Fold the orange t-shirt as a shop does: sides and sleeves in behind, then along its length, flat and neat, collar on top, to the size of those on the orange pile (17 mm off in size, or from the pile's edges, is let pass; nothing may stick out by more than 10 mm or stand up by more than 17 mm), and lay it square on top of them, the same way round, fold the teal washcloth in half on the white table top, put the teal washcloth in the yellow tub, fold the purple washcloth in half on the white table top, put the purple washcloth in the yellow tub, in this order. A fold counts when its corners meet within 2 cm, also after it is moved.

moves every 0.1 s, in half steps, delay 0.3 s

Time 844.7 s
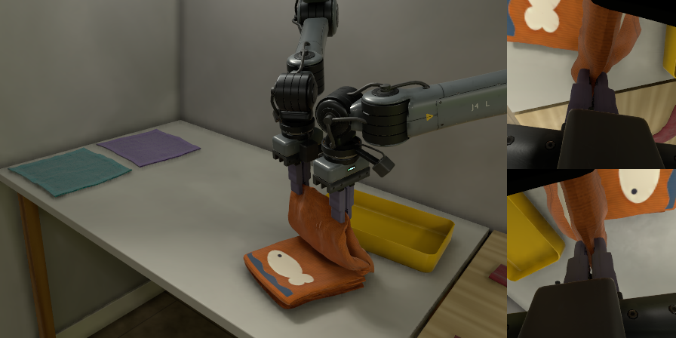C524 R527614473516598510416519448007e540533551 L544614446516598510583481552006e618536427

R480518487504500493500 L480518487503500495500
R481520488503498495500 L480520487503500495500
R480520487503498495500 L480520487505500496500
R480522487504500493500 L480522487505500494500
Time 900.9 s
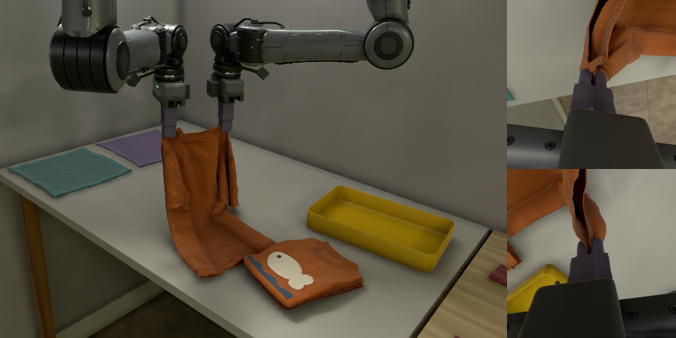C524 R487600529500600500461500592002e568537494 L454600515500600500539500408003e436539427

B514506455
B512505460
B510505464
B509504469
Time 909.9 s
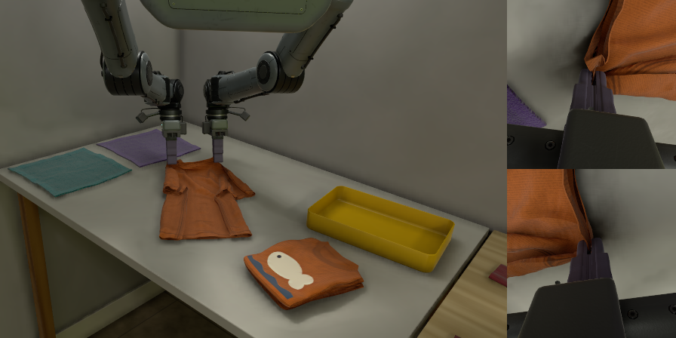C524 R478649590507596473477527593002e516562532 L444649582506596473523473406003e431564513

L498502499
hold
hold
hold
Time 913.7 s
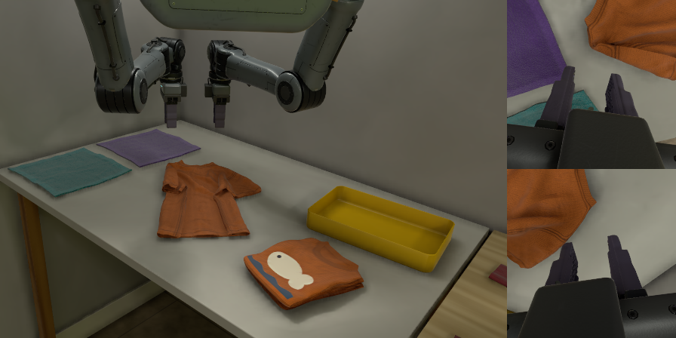C524 R479620595500600500488500599035e529571521 L442620586500600500530500405036e430571497

R521510477500536500500 L500504478500476500500
R519512476498536499500 L502504479500476500500
R518510478500538500500 L503506477500476500500
R518510478500538500500 L503506477500476500500
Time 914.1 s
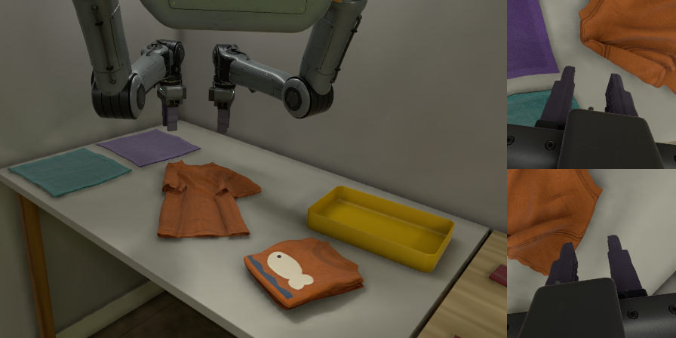C524 R482622590500600500513500599035e533572518 L442620582500600500545500411036e430572494

R521510477500536500500 L503508477500476500500
R518510478500536500500 L502508479500478500500
R518510478500538500500 L504508479500478500500
R519510476498538499500 L504506479501476498500
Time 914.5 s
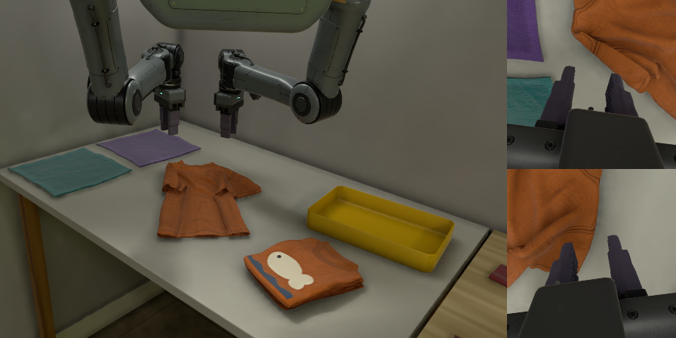C524 R487625584500600500543500590035e538574513 L443622577500600500563500422036e429574487

R521510477498536499500 L505508478501476498500
R520510479500536500500 L504510479500476500500
R518510478501536498500 L506510480500476500500
R518510478500538500500 L506510479500476500500
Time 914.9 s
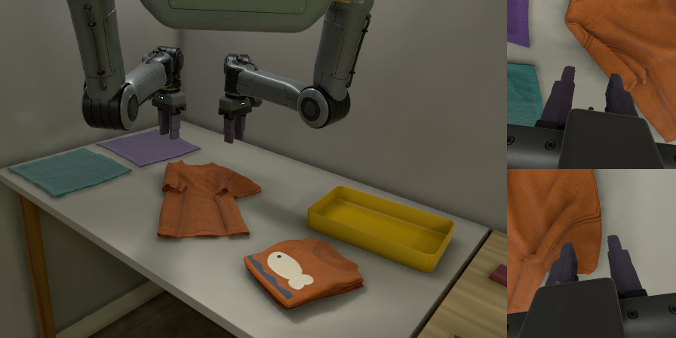C524 R491627580500600500565500576035e541575510 L444623572501600500574500433036e428575484

R521510477500538500500 L506508479500476500500
R521510477500536500500 L506510479498478499500
R518510478500536500500 L506514480498478499500
R518510478498538499500e516500495 L507514481500476500500
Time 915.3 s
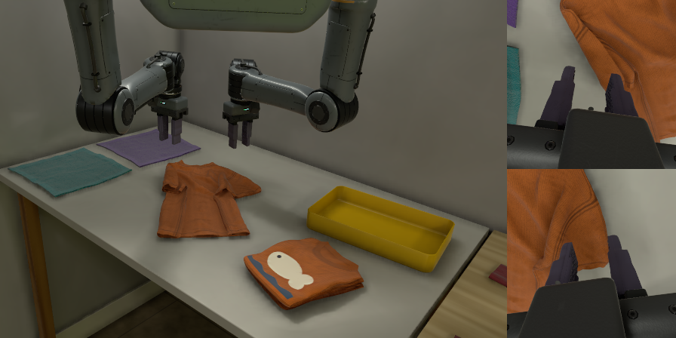C524 R495629575500600500584500554035e545576506 L445625568500600501585500448036e427576479

R518510478500538500500e515500497 L508514479500476500500
R520510479500536500500e514500489 L508516479500476500500
R519510476500536500500 L506516479500476500500
R519510476500536500500 L506518479500476500500
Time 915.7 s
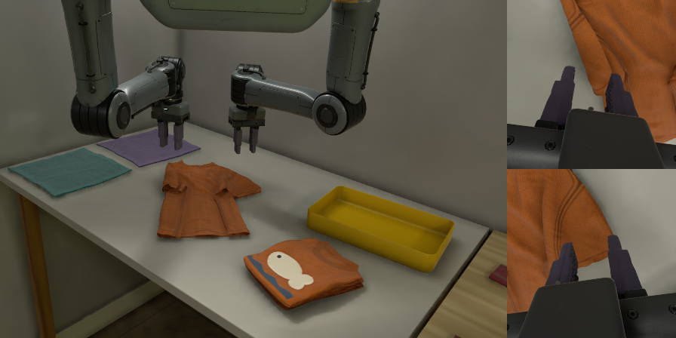C524 R499631570500600500596500528035e549576503 L446628563501600500593500464036e426576475

R518510478498538499500 L510518480500476500500
R520510479498538499500 L510518480500476500500
R520510479500536500500e511500474 L510520480500478500500
R519510476500536500500e508500471 L509522478500478500500
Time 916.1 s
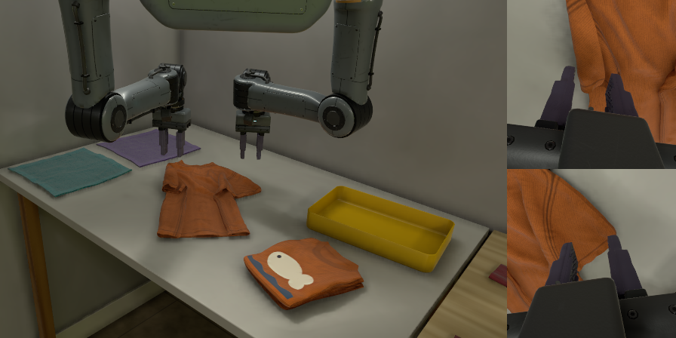C524 R504634564500600500600500496035e553576499 L449633558500600500599500485036e425577471

R517510475500536500500e508498471 L508520479500476500500
R516508481501532498500e507498472 L508518484500480500500
R514506485501526498500 L509516487500484500500
R510504489500518500500 L507510490500488500500
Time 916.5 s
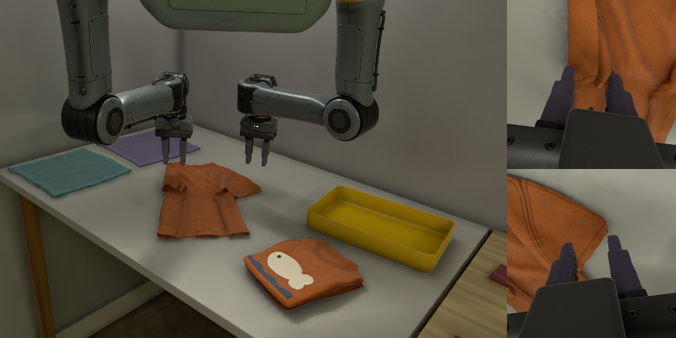C524 R508636559500600500595500468035e554576493 L450637554500600500600500503036e424577468

R505504494500512500500 L503506495500492500500
R502502496500506500500
hold
hold
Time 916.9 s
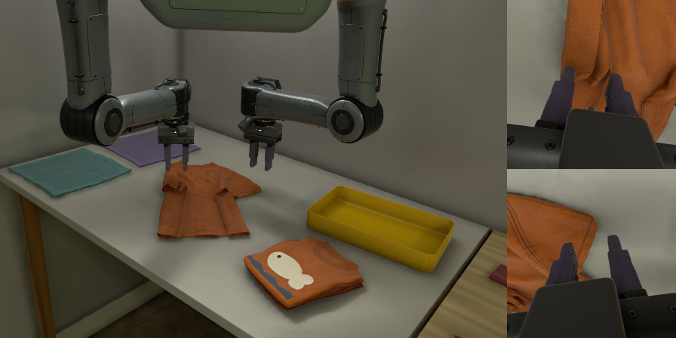C524 R510637557500600500589500455035e555576490 L452639551500600500599500512036e424576466

hold
R497504501 L502500501498500504500
R497510501501500503500 L503502499498500508497
R496520500 L501504498498500513500
R495528497503500504500 L501506494497500519500
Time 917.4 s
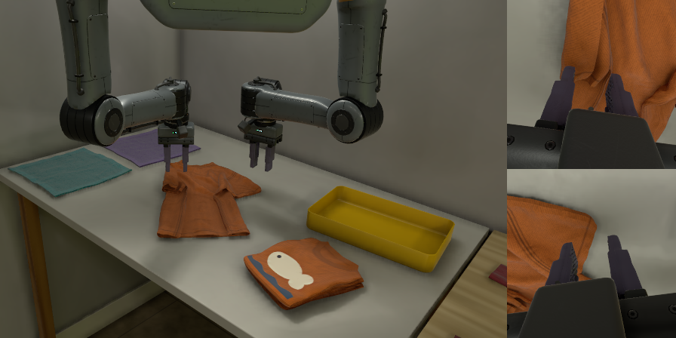C524 R511637556500600500589500454035e555576490 L452640551500600500599500513036e424576466

R496534500503500504500 L501510494497500523500
R496534498502500505500 L498514495496500525500
R498520499e468492470 L499510497497500514500
Re514498485 L501502498500500504500
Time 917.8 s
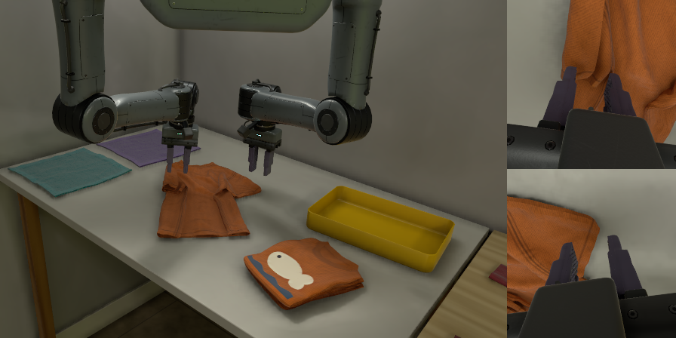C524 R510641556498600501589502454035e545576483 L453641551490600499599510513033e418576472

R503500499e533502492
R500500500e530502493
Re526500493 L499500502500500500497
R499512502502500501500 L501508498498500508500
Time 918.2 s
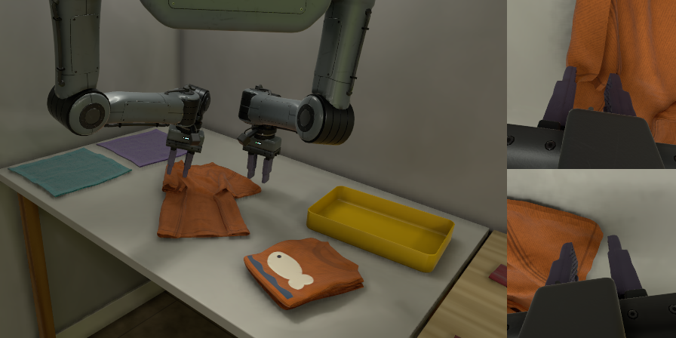C524 R509646556496600502589505454035e538574477 L452642550479598497597522512033e414575479

R500528500503500504500 L500518496497500519500
R496534498 L496528495497500523500
R498532499501500503500 L494534495495500522500
R503524499 L496530495497500519500
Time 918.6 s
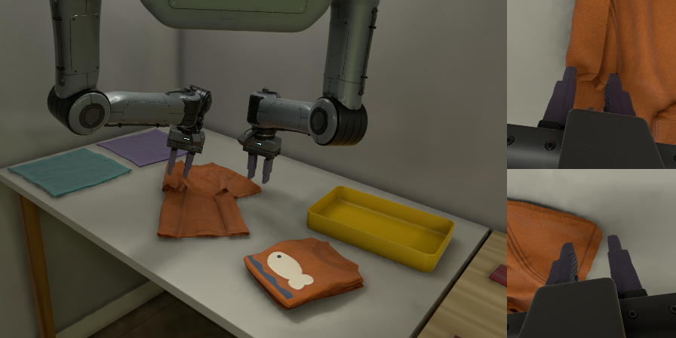C524 R509647556496600502589505454035e542574475 L453643550476597497596524512030e414575480

R501516498 L498522499499500511500
R500510500 L496514498500500504500
R499508502 L498504499499500502500
R500508500 L500500500
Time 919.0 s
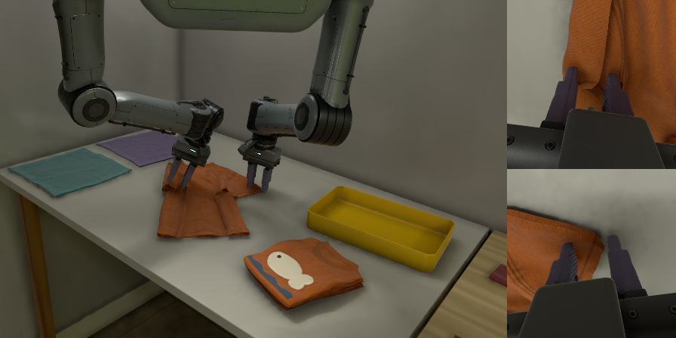C524 R509654556494600503588507454035e535573473 L452650549460592495591540512030e416573489

hold
hold
R497504501500500500496 L498500499500500500495
R494504504500500500490 L496500500500500500490
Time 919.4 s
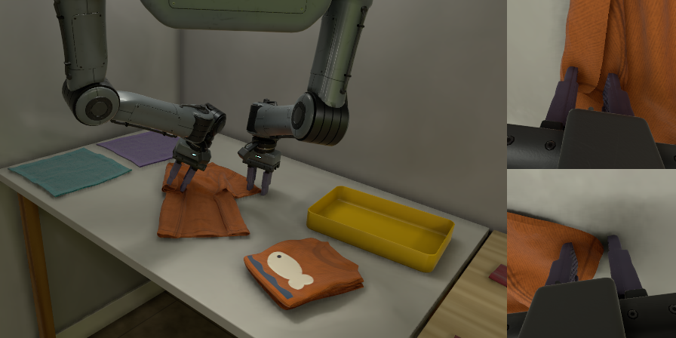C524 R509655556494600503588507454035e534573473 L451651549458591494590542511030e417573490

R491504504
R488504505502498501485 L494500499500500500490
R487502507501498503500 L494500499
R492502503499500502492 L494500499
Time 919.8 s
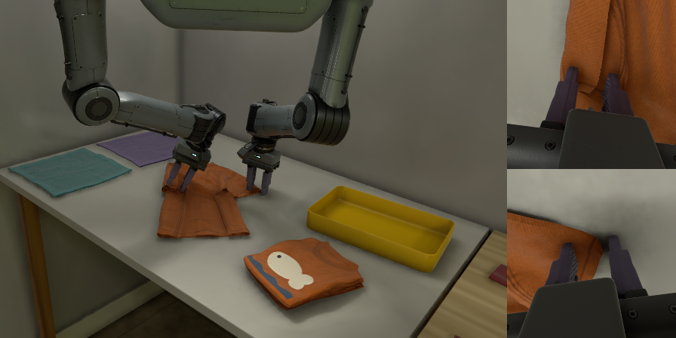C524 R509656556494600503588506453036e534573474 L451651548458591494590542511030e416573490

R496502500 L498502499
R497502501500500500496 L498500499500500500490
R495502502 L496500500
R495502502500500500497 L494500499500500500490
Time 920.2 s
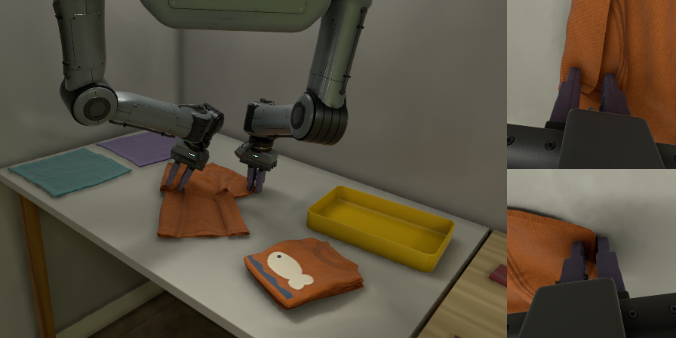C524 R507656557494600503589507454014e533573475 L450651548458591494590542511020e416573490

R495502502
L496500498
L498500499500500500496
hold
